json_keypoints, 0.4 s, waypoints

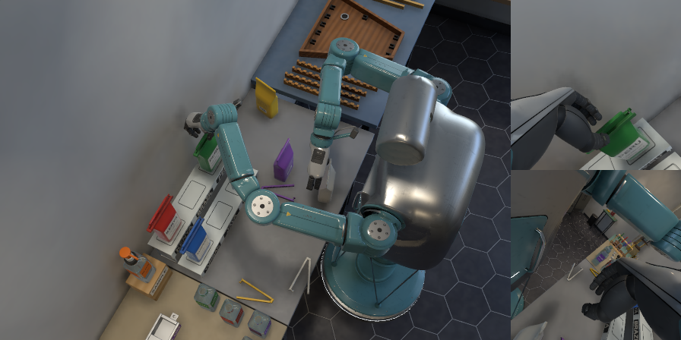R 283 91 283, 0 0 -100, -10 100 0, 28, tips 15 25 124, 21 68 125, 4 68 125. L 669 115 321, 0 -1 -100, -100 -1 0, 28, tips 14 -25 125, 20 -68 126, 4 -68 125. Base. Camera 88 721 1641, 25 -38 -89, -89 -45 -6
{"right": {"points": [282.5, 91.6, 403.0, 285.3, 67.7, 283.1, 280.6, 115.2, 282.9], "thumb": [15.0, 25.4, 124.3], "index": [21.0, 67.9, 125.4], "middle": [4.1, 68.3, 124.9]}, "left": {"points": [669.5, 116.0, 441.1, 645.5, 115.0, 321.2, 693.1, 115.3, 321.1], "thumb": [14.4, -25.3, 124.6], "index": [20.5, -68.0, 125.7], "middle": [4.1, -67.8, 125.2]}, "base": [0.0, 0.0, 0.000]}

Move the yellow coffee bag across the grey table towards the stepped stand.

{"right": {"points": [282.8, 91.7, 403.0, 285.4, 67.6, 283.1, 280.3, 115.3, 283.0], "thumb": [14.7, 25.3, 124.3], "index": [21.0, 68.6, 125.3], "middle": [4.1, 67.8, 125.0]}, "left": {"points": [634.7, 114.3, 469.1, 610.1, 114.7, 349.2, 657.9, 115.4, 348.9], "thumb": [14.6, -24.9, 124.6], "index": [21.5, -68.6, 125.7]}, "base": [-0.2, 0.4, 0.000]}
